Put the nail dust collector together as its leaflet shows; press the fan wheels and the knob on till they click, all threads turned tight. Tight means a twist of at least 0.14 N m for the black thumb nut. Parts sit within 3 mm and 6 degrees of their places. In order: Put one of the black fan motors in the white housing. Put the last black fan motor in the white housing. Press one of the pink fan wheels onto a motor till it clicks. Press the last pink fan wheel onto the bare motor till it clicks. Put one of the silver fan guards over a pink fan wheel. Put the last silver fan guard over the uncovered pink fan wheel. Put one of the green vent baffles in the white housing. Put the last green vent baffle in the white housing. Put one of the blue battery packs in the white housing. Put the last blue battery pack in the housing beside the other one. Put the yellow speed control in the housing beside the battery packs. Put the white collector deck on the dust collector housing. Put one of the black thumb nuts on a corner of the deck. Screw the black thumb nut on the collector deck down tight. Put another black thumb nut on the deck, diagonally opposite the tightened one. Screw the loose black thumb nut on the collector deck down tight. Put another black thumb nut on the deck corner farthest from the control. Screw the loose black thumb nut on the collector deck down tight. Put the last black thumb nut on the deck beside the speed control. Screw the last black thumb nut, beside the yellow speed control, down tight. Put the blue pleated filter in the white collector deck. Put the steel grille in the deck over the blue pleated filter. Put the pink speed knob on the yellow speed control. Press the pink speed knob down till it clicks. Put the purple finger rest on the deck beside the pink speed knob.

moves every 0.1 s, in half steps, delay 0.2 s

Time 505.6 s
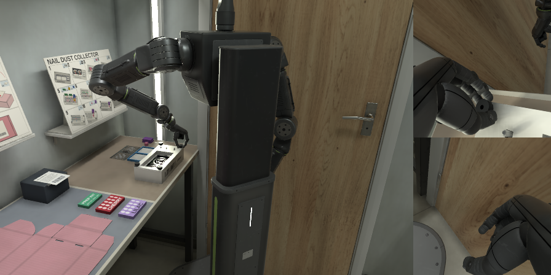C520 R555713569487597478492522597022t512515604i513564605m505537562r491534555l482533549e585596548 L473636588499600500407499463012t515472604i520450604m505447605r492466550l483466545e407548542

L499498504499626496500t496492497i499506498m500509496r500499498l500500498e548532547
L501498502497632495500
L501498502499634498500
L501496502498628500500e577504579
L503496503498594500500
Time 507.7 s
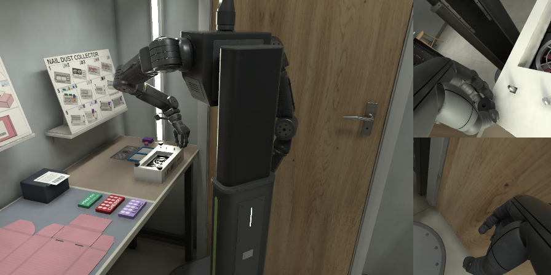C520 R555713569487597477492522597022t512515604i513564605m505537562r491534555l482533549e585596548 L473636589499600500421499561016t515475604i521447605m505445606r491465547l482465543e420552556

L500498498500366498500e438478433
L500498498502370499500
L501498496500384498500e466462473
L505496495501400496500i499500499m500501499e472508448
L510494494501410494500i499501499e480566408
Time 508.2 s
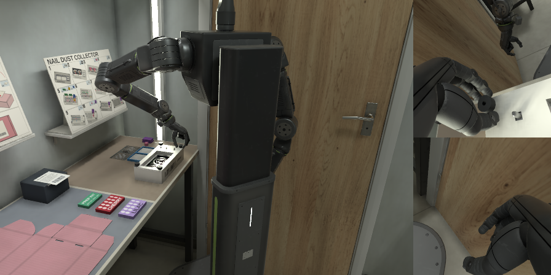C520 R555713569487597478492521597022t512515604i513564605m505537562r491534555l482533549e585596548 L472636589497600500404497474020t515476604i521445605m505443606r491465547l482465543e408547544

L509496496501400496500
L500498498502384499500i500499500r500500501l500500501
L493498502504370501500
L493498504505362503500t499501500i500498501r500500503
L493498502503360503500t499502500i500498501r500501503l501502503e583608434
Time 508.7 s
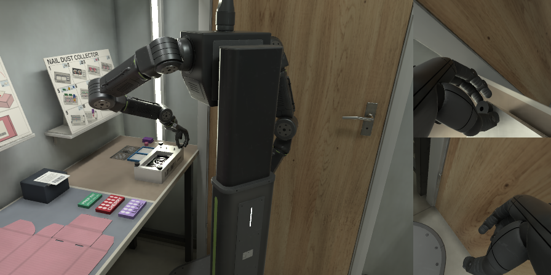C520 R555713569487597478492521597022t512515604i513564605m505537562r491534555l482533549e585596548 L474636588501600498446499416020t514476604i520445604m505443605r491465548l482465544e409566523

L496498501503368503500l500501503
L498498500503404503500t499502500m501499500r500502503
Lr500502503l500500501
Ll500500501
L500502498500494502500r500500502l500500501
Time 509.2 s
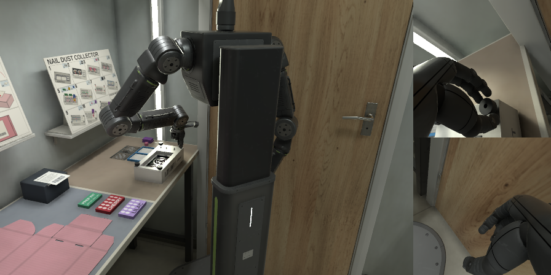C520 R555713569487597478492522597022t512515604i513564605m505537562r491534555l482533549e585596548 L473635589501600500522500402023t513479604i520443605m505442605r492467553l482466547e423583514

L500500498l500500501
Lr500499502l501501503
hold
L500500498500502500500t500497500i500505500m500505500r500499501
L500500498500504500500
L500500498500506500500t500497500i499505500m500505500
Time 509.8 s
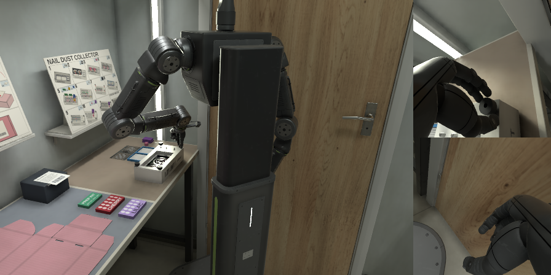C520 R555713569487597478492522597022t512515604i513564605m505537562r491534555l482533549e585596548 L473636589500600500524500403023t513479604i520444605m506443605r492467556l482467550e424584514

L500500498500506500500t500497501i499505500m500505500
L500500498500506500500i500504500m499500500
L500500498500508500500i500500499m500499500
L500500498500508500500t500491497i499505498m500505498r500500499l500500499
L500500498500508500500t501482493i498510496m500510496r500500497l500500498
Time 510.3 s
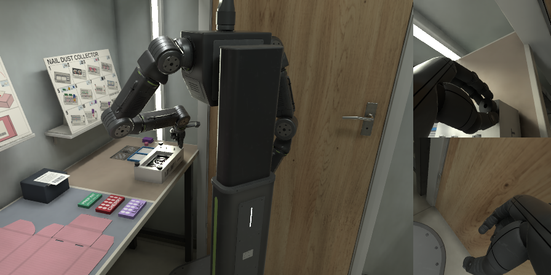C520 R555713569487597478492522597022t512515604i513564605m505537562r491534555l482533549e585596548 L473636589500600500520500402016t513476605i520448606m505446606r492466556l482467550e423583514

L500500498500528500500t501486495i498509497m499509497l501500498
L500500498500566500500t501485495i498510497l501500498e450452512
L500500498500602500500t501483494i498511497m499510496r500500498l501500498
L499500498500622498500t501480492i499512496m500510495r500500498
L499498498499630498500t501478491i498513495m500511495r500500498l500500498
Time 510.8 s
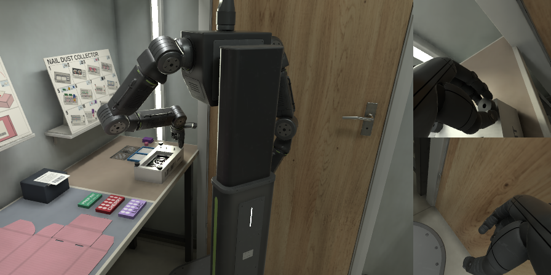C520 R555713569487597478492522597022t512515604i513564605m505537562r491534555l482533549e584596548 L473636589499600500488499401012t514474604i519449605m504448605r492466553l483467547e416577515

L501498496499630498500t502477490m500512495r500500498l500500498e443370612
L499498498499622498500r500500498
L494498500500606498500i499511496r500500498l500499498e492376630
L491498504500592500500e509426589
L493498504502594500500
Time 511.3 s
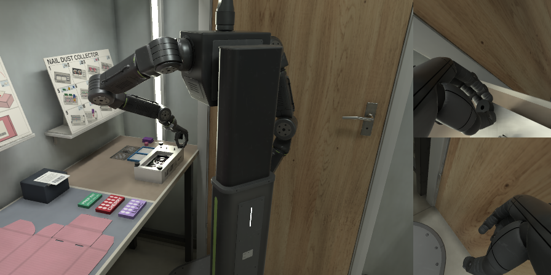C520 R555713569487597477492522597022t512515604i513564605m505537562r491534555l482533549e585596548 L474636588500600499415500448011t512474604i519451605m504448605r492467550l482467545e406552537

L496498501500608500500i497513495r500499499l500499499
L498498501499622498500
L498498501497630497500e558522564
L500498502499632498500
L500498502499632498500t499479491i498515494m500513494r500499499l500499499e576496585
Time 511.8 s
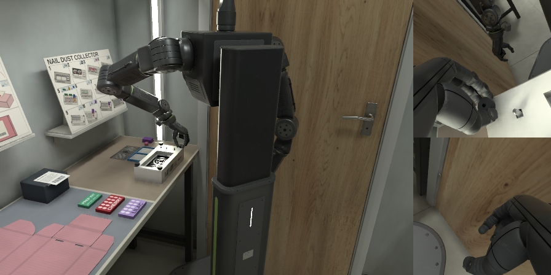C520 R555713569487597478492521597022t512515604i513564605m505537562r491534555l482533549e585596548 L473636588499600501403499522011t515472603i520449606m504448605r492466548l482466543e413553547

L500498502498608500500
L500496502498568501500
L500498500500532502500
Li496514494r499499499
hold
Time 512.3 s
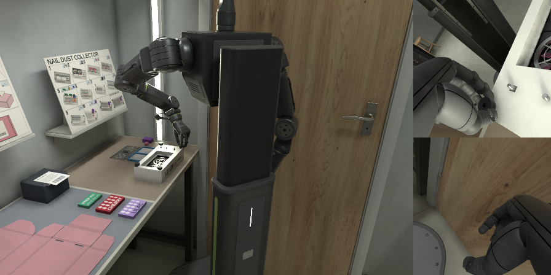C520 R555713569487597478492522597022t512515604i513564605m505537562r491534555l482533549e585596548 L473636589501600500437501578011t514472603i521450605m505448605r492465547l482465542e424552559

hold
L500500498500500500500
hold
hold
hold
L500500498500500500500
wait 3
Lt499480492i498513495m500512494
L500498500500498502500t499490497i499506498m500506498
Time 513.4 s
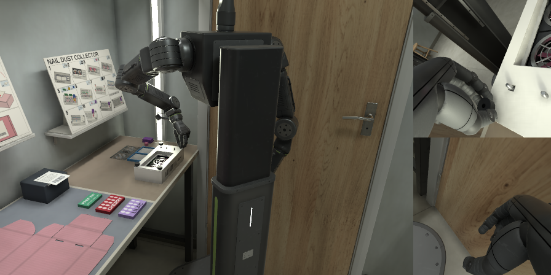C520 R555713569487597478492522597022t512515604i513564605m505537562r491534555l482533549e585596548 L473636588501600500438501579011t514473604i519450605m505448605r491464547l482465542e424552559

L500496502501496502500t501500500i500499500m500500501
L500496502501494502500t500501500m500499500
L500498500502486500500t500501500i500499500m500499500
L500500500500452500500t500502500i500499500m500499499
L499500498500414500500t500503499i499498499m500498499e449498450
L500500498500384500500i499497499m500497499
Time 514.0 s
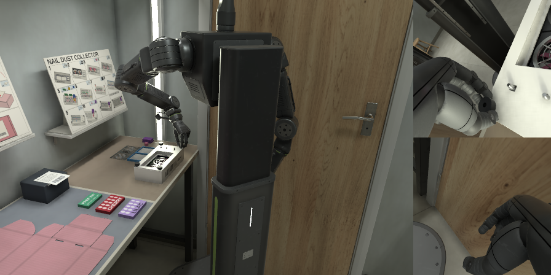C520 R555713569487597477492522597022t512515604i513564605m505537562r491534555l482533549e585596548 L473636589500600500431500572017t514475604i520446606m505445606r491464547l482465542e422552558

L499498496500372500500t500502500e431486429
L501498496500368498500
L500498498502368499500e449460456
L502496499502382499500e465458475
L507496496501400494500m500500501e473496458
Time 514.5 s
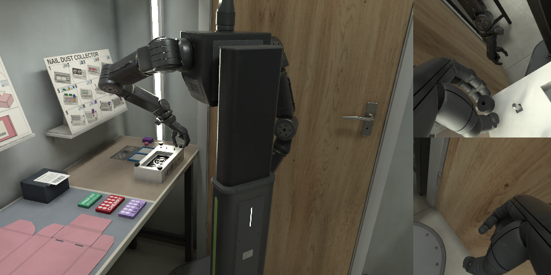C520 R555713569487597478492521597022t512515604i513564605m505537562r491534555l482533549e585596548 L472636589497600500400497493023t514478604i519443605m505442605r491464547l482465542e410549546

L510496494502414492500i500503501e477554418
L508496494501408494500i500501500e489604378
L500498498502390500500t499500500i501500500r500500501l500501501e512630363
L496498501501374502500t499501501i501499500r500502505l500501503
L493498504503364503500r500501504l501502506
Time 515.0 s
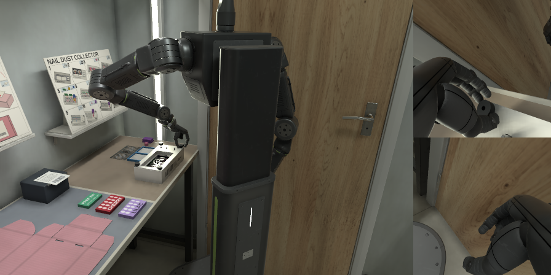C520 R555713569487597478492522597022t512515604i513564605m505537562r491534555l482533549e585596548 L474636588501600498428499430022t514478604i519444605m505442606r491464547l482465542e406559529

L493498504503362503500i500499500r500501506e577610424
L495498503503364503500l500500502
L498498500503394503500r500501504l500500501
L499500498503434503500r500500502l500500501
Ll501501502
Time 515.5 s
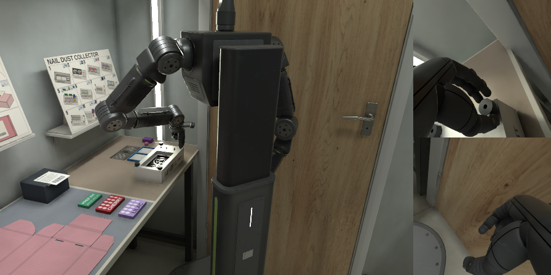C520 R555713569487597478492522597022t512515604i513564605m505537562r491534555l482533549e585596548 L473636589501600499512499401024t513479605i520442605m505442606r491466554l482466548e420581515

Ll500500501
Ll500500501
Ll500500501
Lt500495500i500504500m500505500
L501500496500504500500t500494500i500505500m500506500
L501500496500506500500i500505500m500506500
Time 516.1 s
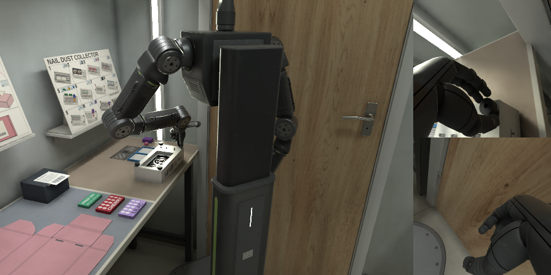C520 R555713569487597478492522597022t512515604i513564605m505537562r491534555l482533549e585596548 L473636589500600500525500403024t513479605i520442605m505442606r491466555l482467550e424584514

L500500498500508500500t499500500i500505500m500506500
L500500498500508500500t500497499i500502500m500502499
L500500498500508500500t501486496i499506498m500506497r500500499l500500499
Lt502476491i498510496m500510494r500500497l501500498
L500500498500506500500t502476491i498511496
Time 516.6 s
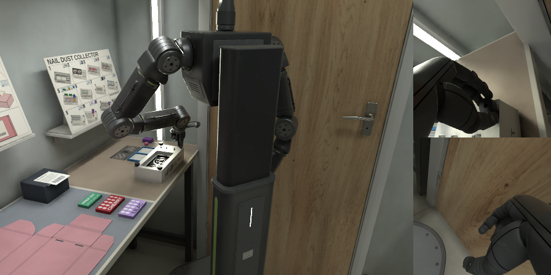C520 R555713569487597478492522597022t512515604i513564605m505537562r491534555l482533549e585596548 L473636589500600500521500402015t513475605i520447606m505448606r491466555l482467550e423583514

L500498498500516500500i498512496m500511495l501500498
L500498498500546500500t502477491r500500498l501500498e462466511
L500498498500576500500t502476490m499512495r500500498
L500498498500596500500t502475489i498512495r500500498l500500498
L500498498500604500500t503474489i498513495m499513494r500500498l500500498
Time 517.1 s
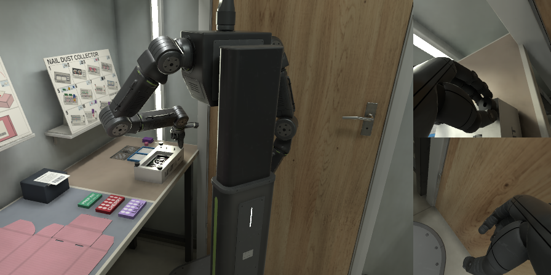C520 R555713569487597478492522597022t512515604i513564605m505537562r491534555l482533549e585596548 L473636588500600500504500400012t513473604i520448605m505449605r491466552l483467547e418579515

L500498498500606500500r500500498
L502498499499608498500t502475489r500499498l500500498e451396587
L502498499499606498500r500499498l500499498
L500498500499600498500
L496498501500580500500e502402608
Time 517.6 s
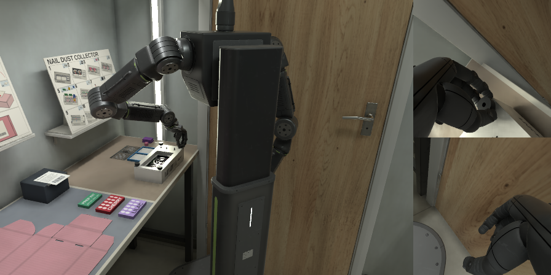C520 R555713569487597478492522597022t512515604i513564605m505537562r491534555l482533549e585596548 L473636588499600500441499419010t513472604i520449605m503449605r492466549l482467545e408565523

L493498502502560500500
L495498503502548500500r500499499l500499499
L498498501500546500500
L498498501498546500500t500477490i497515495
L498498500498546500500
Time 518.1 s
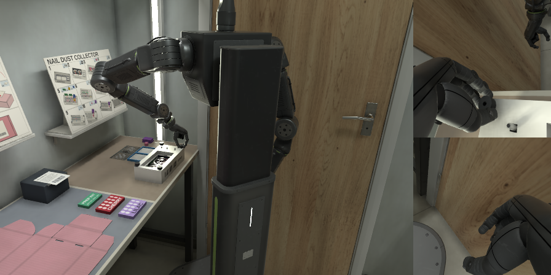C520 R555713569487597478492521597022t512515604i513564605m505537562r491534555l482533549e585596548 L473636588500600501406500467010t515471604i521447605m503449605r492465547l482465543e407548543

L500498500500544500500
L500498498500544500500t498478490i497517493r500499500
L500498498500544500500
L500498498500546500500
L499498498500546500500
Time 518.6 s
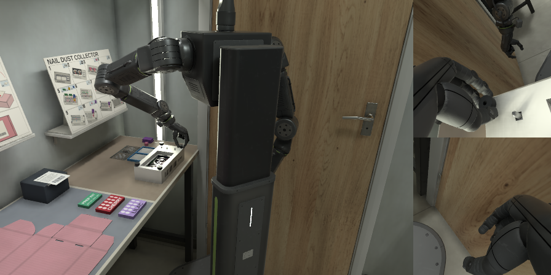C520 R555713569487597478492522597022t512515604i513564605m505537562r491534555l482533549e585596548 L473636588500600500400500498010t516470604i521447606m503449605r492464547l482465542e410551544

L498498500500546502500t497478490i496515494e522502528
L499498498500546502500
L499498498500544502500
L499498498500544500500
L499498498500546500500t496479490i498517493
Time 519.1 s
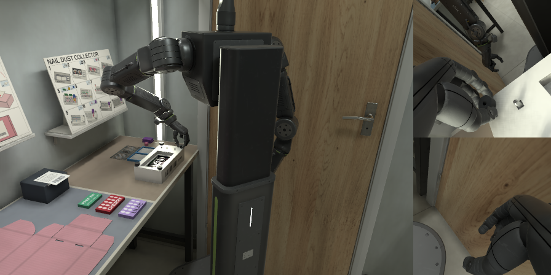C520 R555713569487597478492522597022t512515604i513564605m505537562r491534555l482533549e585596548 L473636589500600501405500530010t515470604i520446606m503449605r492464547l482465542e414553549

L499498498500546502500
L499498498500542502500
L499498498500534502500e521496524
L497498497500526502500t495478491i497516494
L497498497500520502500
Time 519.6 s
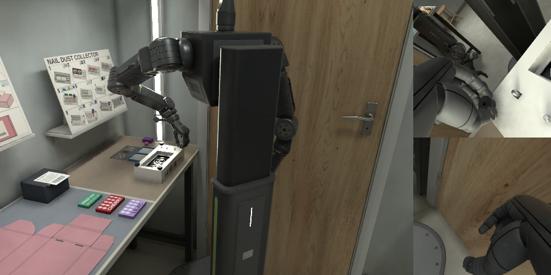C520 R555713569487597477492522597022t512515604i513564605m505537562r491534555l482533549e585596548 L473636589501600501418500557010t515471604i520447605m503449605r492464547l482465542e419553554

L497498497500516502500
L499500498500500500500t494478490m502513493
hold
hold
Lt493478490m500512495
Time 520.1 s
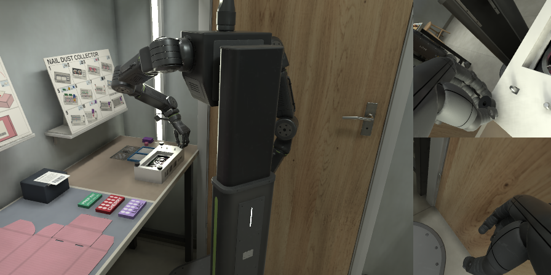C520 R555713569487597477492522597022t512515604i513564605m505537562r491534555l482533549e585596548 L473636589501600501424500565010t515471604i519446605m504449605r492464547l482465542e420553556

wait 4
Lt492478490m500513494
hold
hold
Lt494479491m501513493
Lt496490496i500508497m501506497
Lt500501500i501500500m500500501
Li500499500m500499500
Lt499502500i499498500m500498500
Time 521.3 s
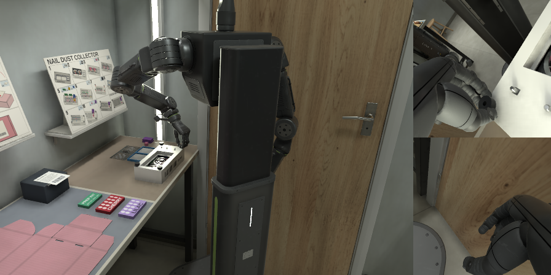C520 R555713569487597478492522597022t512515604i513564605m505537562r491534555l482533549e585596548 L473636589501600501422500563011t515471604i520446605m504449605r492464547l482465542e420553556

Lt499502500i499499500
Lt499503500i499498500m500497500
Lt499507500i500494500m501493500r500500502l500501501
Li500494499m501492499r500502505l500502504
Li501497499m502494499r500501503
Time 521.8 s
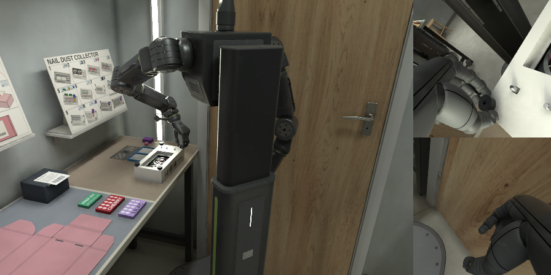C520 R555713569487597477492522597022t512515604i513564605m505537562r491534555l482533549e585596548 L473636589501600501423500563021t514476604i519441606m503444606r492464547l482465543e420553556

Lt499502500i501502500m501499500r500502505l501501505
Lm501501500r500501504
Lm500502500l501500503
hold
L500498498r500500501
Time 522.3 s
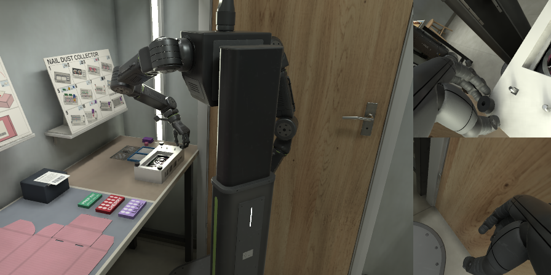C520 R555713569487597478492522597022t512515604i513564605m505537562r491534555l482533549e585596548 L473636589500600500423500564027t513481604i520440605m505440605r492466555l482467549e420553556

Ll500500501
hold
L500494498
L498478500500496500500
L494460500500490500500
L487452501500476500500e466468481
L481454501500462500500e458468471
L470462505500454500500e456472462
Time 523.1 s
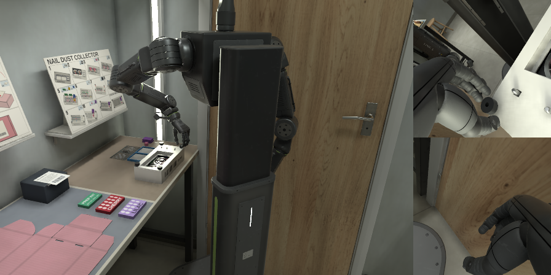C520 R555713569487597477492522597022t512515604i513564605m505537562r491534555l482533549e585596548 L473632589500600501421500561027t513481604i520440605m505441605r492466555l482467550e417550554

L462470505500450500500e455478456
L457478508500450498500e460482455
L453486507500450498500
L452494509500450500500
L451500508500450500500
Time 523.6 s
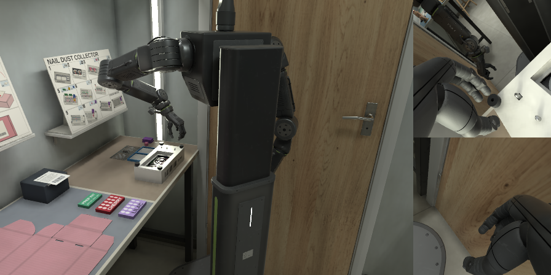C520 R555713569487597478492522597022t512515604i513564605m505537562r491534555l482533549e585596548 L466625590500600501405500532027t513481604i520441605m505441605r492466555l482467550e408545546

L451504508500450500500
L451506508500450500500
L452508509500448500500
L452508509500448500500e481494462
L452508509500450500500e484492467
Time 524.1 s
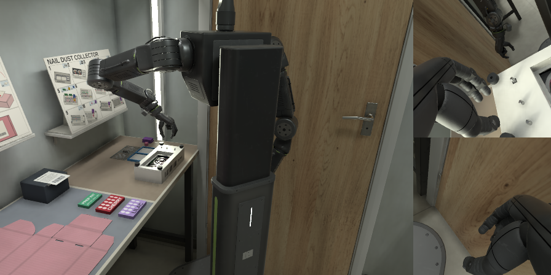C520 R555713569487597478492522597022t512515604i513564605m505537562r491534555l482533549e585596548 L455626592500600500400500496027t513481604i520441605m505441605r492466555l482467550e403545536

L452508511500450500500e485490469
L452508509500450500500
L451508508500450500500
L452508509500450500500
L452510509502450500500
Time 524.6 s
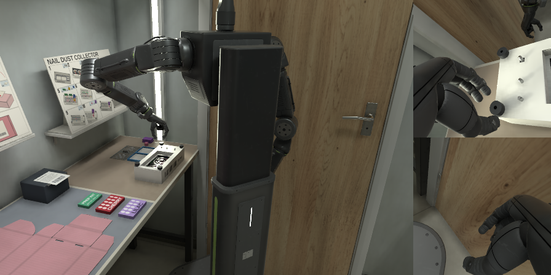C520 R555713569487597478492522597022t512515604i513564605m505537562r491534555l482533549e585596548 L445628595500600500408500460027t513481604i520441605m505441605r492466555l482467550e400543530

L454512509502450500500
L454514509500450502500e493482494
L454516509500450502500e495480503
L457520508500450500500
L459524506500448500500e500484515
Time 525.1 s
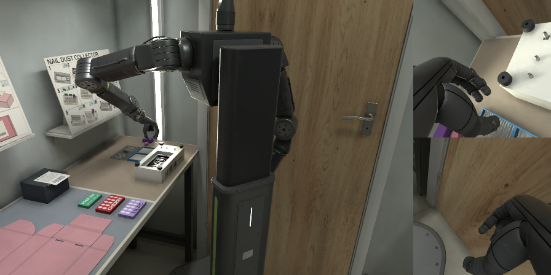C520 R555713569487597478492521597022t512515604i513564605m505537562r491534555l482533549e585596548 L435630597500600500429500430027t513481604i520441605m505441605r492466555l482467550e398541527

L463530507500450500500e502500507
L472534505500450500500e504532484
L476540506502452500500
L479546503501460502500
L483548502501472502500
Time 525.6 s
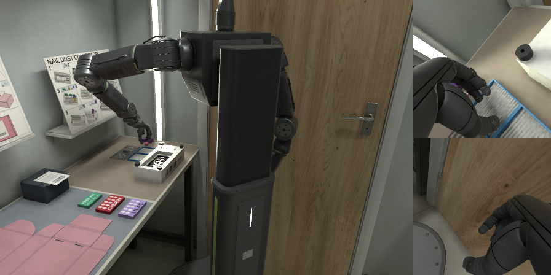C520 R555713569487597478492522597022t512515604i513564605m505537562r491534555l482533549e585596548 L428636598500600499455499411027t513481604i520441605m505441605r492466555l482467550e398541527

L490536500
hold
hold
hold
hold
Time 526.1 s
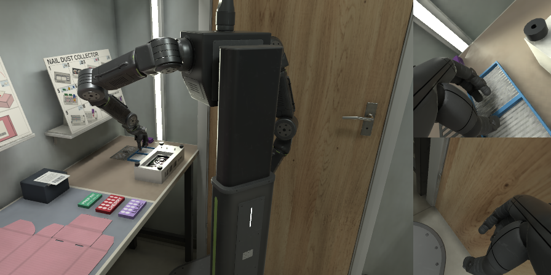C520 R555713569487597478492522597022t512515604i513564605m505537562r491534555l482533549e585596548 L425644599500600500472500404027t513481604i520441605m505441605r492466555l482467550e401552523

Lt500497500i500504500m500503500
Lt500496500i500505500m500504500
Lt500499500i500501500m501500500
Lt500492498i499504499m500503499l500500499
Lt500498500i500501500m500502500l500499500
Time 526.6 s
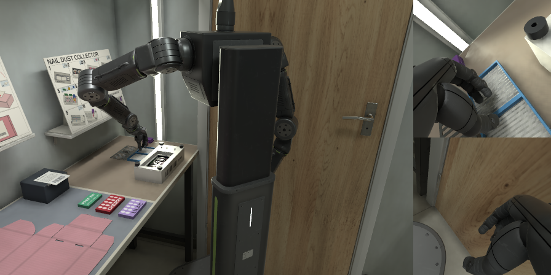C520 R555713569487597478492522597022t512515604i513564605m505537562r491534555l482533549e585596548 L425644599500600500473500404021t513478604i520444606m505443605r492466555l482467550e401552522

Lt500493498i499505499m500504499l500500499
Lt501486496i499509498m500507498r500500498l500500498
Lt500503501i500499500m500499501r499500500l500501500
L500502498500498500500t500506502m500498501r500500501l500500501
L500518498
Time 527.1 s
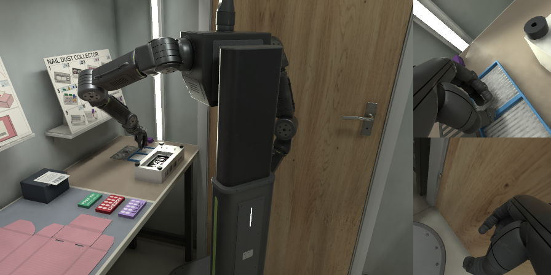C520 R555713569487597478492522597022t512515604i513564605m505537562r491534555l482533549e585596548 L425644599500600500473500404004t513467602i519451604m505449604r492466554l482467549e401552522

L500534498
L502540500
L502536500
L502524499
hold
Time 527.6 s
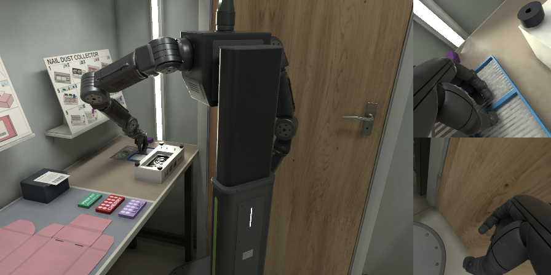C520 R555713569487597478492522597022t512515604i513564605m505537562r491534555l482533549e585596548 L424650599500600499473500404018t513476604i520445605m505445605r492466556l482467550e403556524

L500502498
hold
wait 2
Lt500495500i500504500m500504500
hold
Li500505500m500504500
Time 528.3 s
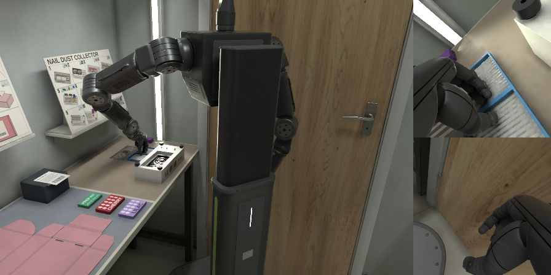C520 R555713569487597478492522597022t512515604i513564605m505537562r491534555l482533549e585596548 L425651599500600500473500404017t513476604i520446605m505446605r492466556l482467550e403556525

Lt500494500i500505500m500505500
Li500505500
Lt500493499i500505500m500505500
Lt500492499i500500499m500499500
Lt500492499i500499499
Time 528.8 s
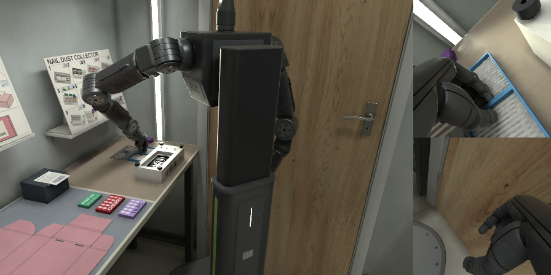C520 R555713569487597478492521597022t512515604i513564605m505537562r491534555l482533549e585596548 L425651599500600500473500404008t513472605i520452606m505452606r492466556l482467550e403556525

Lt500496500
Lt500496498i499505499m500504499r500500499
Lt500492497i498508499m499507498r500500498l500500498
Lt501488495i498510498m499509497r500500497l501500498
Lm499507497
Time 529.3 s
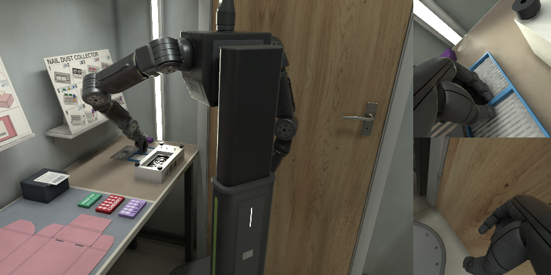C520 R555713569487597478492521597022t512515604i513564605m505537562r491534555l482533549e585596548 L425651599500600500473500404003t513467605i520452605m505452605r492466555l482467550e403556525

Lt501487495r500500498l501500498
Lr500500498
Lr500500498l500500498
hold
Lr500500498l500500498
L501498496
L501480496
L501456496r499499498l500499498
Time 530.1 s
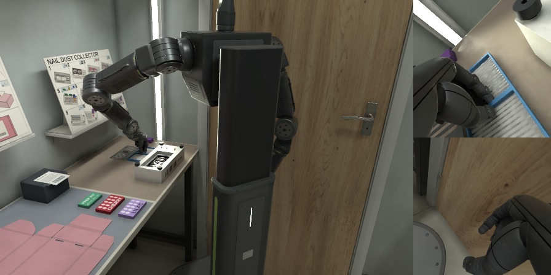C520 R555713569487597478492522597022t512515604i513564605m505537562r491534555l482533549e585596548 L425651599500600500473500404001t513468604i520454606m505453605r492466550l482467545e403557525

L501424496501500502500
L507402489503500503500
L519394472503500503500
L533400451503500503500m500505498r500499499l500499499
L550426426505502505500
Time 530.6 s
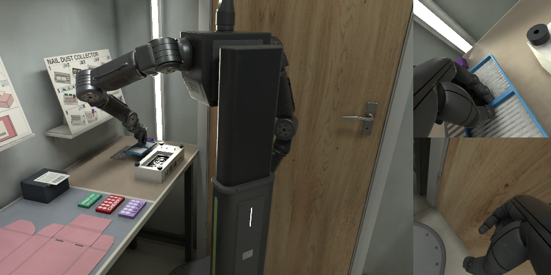C520 R555713569487597478492522597022t512515604i513564605m505537562r491534555l482533549e585596548 L425637597499600501474501404001t512468604i520454606m505453605r491465548l482466543e399551517

L561456406505502505500
L570482394505500505500e501502416
L573498390505500503500
L570506392505500503500
L567508397
